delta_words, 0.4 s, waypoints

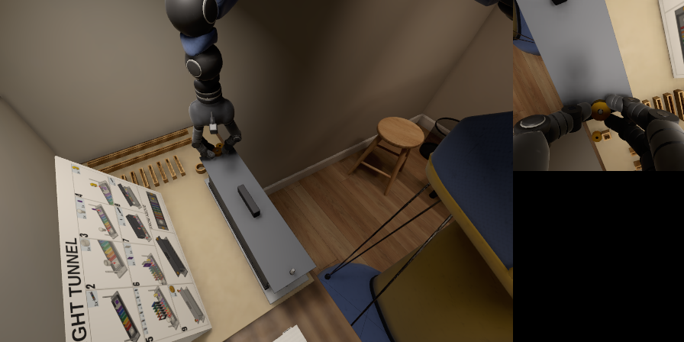R -110 510 490, -1 100 0, -99 -1 -12, 18, tips 0 -21 176, 15 19 178, -15 19 178. Base. Camera 663, 1 78 62, 100 -1 0

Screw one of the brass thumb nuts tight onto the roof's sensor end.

R up 1 near 1 cw 9 open 8t500496500i500504500m500504500 B500500500
